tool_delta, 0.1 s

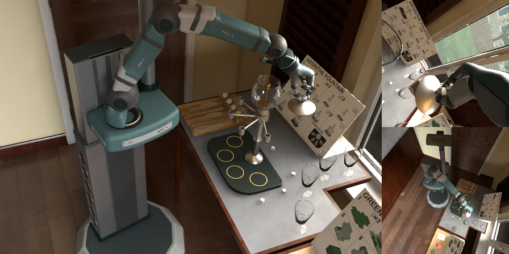R 428 948 1211, 18 93 -34, 90 -1 44, 10, tips 16 29 124, 16 62 125, 7 45 62. Base. Camera 1415, 2 67 74, 100 -4 0

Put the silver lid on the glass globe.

R533489453498501494490t501514496i502487496m500500500 B500500500
